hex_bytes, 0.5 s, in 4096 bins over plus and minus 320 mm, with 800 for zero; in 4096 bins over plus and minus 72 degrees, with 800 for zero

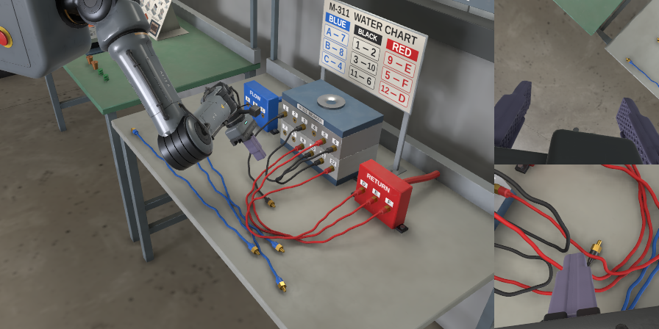R 30 834 1175, 55 80 -22, -36 -1 -93, 0. L -655 332 1771, 0 100 0, 90 0 -44, 94. Base. Camera 1771, -1 59 80, 100 1 0

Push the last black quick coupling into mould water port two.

76E7517BBA2270549C930800800800800800800000800800800
